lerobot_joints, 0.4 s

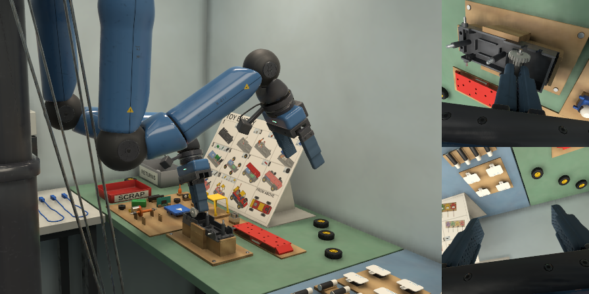R joints 11 -11 134 1 -93 -3, 439 -282 294, 50 -7 -86, 14 99 0, 94. L joints -14 -5 91 24 -81 11, 394 47 87, 0 -41 -91, 0 91 -41, 7. Torso joints 831. Base. Camera -414 -1189 595, 56 80 -23, 82 -57 2
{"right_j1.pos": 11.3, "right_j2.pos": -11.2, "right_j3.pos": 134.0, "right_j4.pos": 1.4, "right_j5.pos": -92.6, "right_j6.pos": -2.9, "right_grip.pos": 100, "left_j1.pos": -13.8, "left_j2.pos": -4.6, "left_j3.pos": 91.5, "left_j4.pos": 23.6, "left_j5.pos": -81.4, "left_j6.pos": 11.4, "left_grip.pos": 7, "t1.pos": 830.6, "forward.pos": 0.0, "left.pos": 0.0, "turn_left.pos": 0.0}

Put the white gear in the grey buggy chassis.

{"right_j1.pos": 11.3, "right_j2.pos": -11.2, "right_j3.pos": 134.0, "right_j4.pos": 1.4, "right_j5.pos": -92.6, "right_j6.pos": -2.9, "right_grip.pos": 100, "left_j1.pos": -13.8, "left_j2.pos": -4.4, "left_j3.pos": 89.4, "left_j4.pos": 23.8, "left_j5.pos": -79.6, "left_j6.pos": 10.6, "left_grip.pos": 0, "t1.pos": 830.6, "forward.pos": -0.1, "left.pos": 0.2, "turn_left.pos": 0.0}
